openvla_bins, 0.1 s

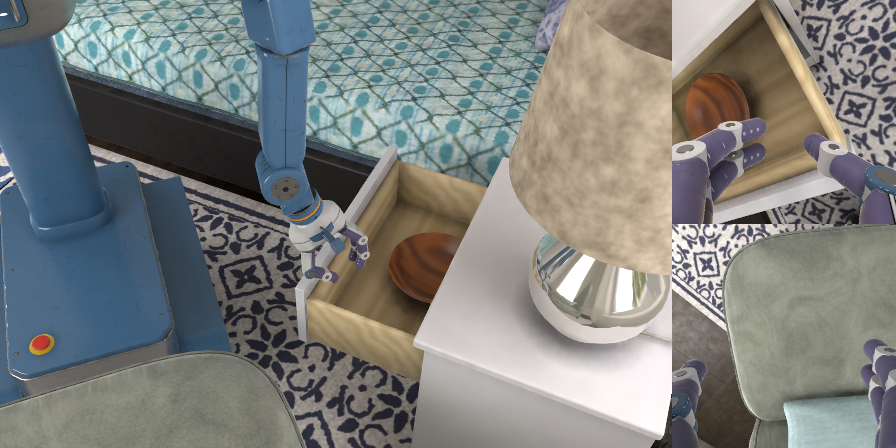R -560 229 764, 1 69 72, 94 -24 22, 126, tips 0 -75 146, 12 74 147, -12 74 147. L 13 71 1227, 40 62 68, -79 61 -9, 31, tips 0 25 145, 12 -23 146, -12 -23 146. Camera 1459, -1 -69 -72

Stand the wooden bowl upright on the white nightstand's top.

128 128 128 128 128 128 255 128 128 128 128 128 128 128 128 128 138 123 141 139 135 124 69 128 128 128 128 128 128 128 128 128
